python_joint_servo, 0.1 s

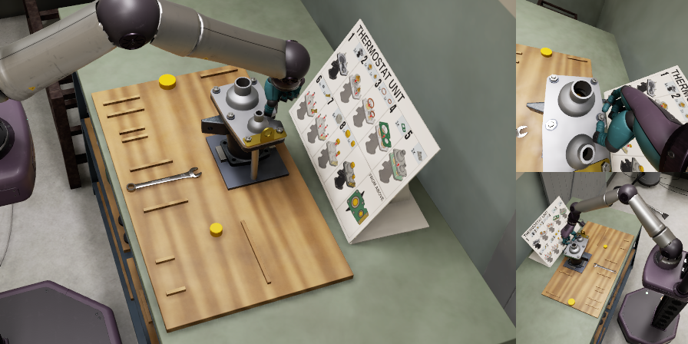R joints 18 59 21 66 17 51 -74, 657 30 981, -17 -2 -99, 52 85 -11, 9, tips 17 30 107, 18 64 108, 6 44 74, -10 41 65, -22 40 59. Torso joints 783. Base. Camera 175 -1045 2104, 26 61 -75, 94 -35 5
arm.servo_j([0.314, 1.029, 0.360, 1.149, 0.303, 0.898, -1.292])
arm.gripper.move(0.009)
arm.move_thumb(0.017, 0.030, 0.107)
arm.move_index(0.018, 0.064, 0.108)
arm.move_middle(0.006, 0.044, 0.074)
arm.move_ring(-0.010, 0.041, 0.065)
arm.move_little(-0.022, 0.040, 0.059)
torso.move(0.783)
base.move(0.000, 0.000, 0.000)

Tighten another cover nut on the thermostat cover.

arm.servo_j([0.312, 1.027, 0.360, 1.154, 0.304, 0.895, -1.290])
arm.gripper.move(0.010)
arm.move_index(0.017, 0.064, 0.107)
arm.move_middle(0.006, 0.044, 0.075)
arm.move_ring(-0.010, 0.040, 0.066)
arm.move_little(-0.021, 0.039, 0.060)
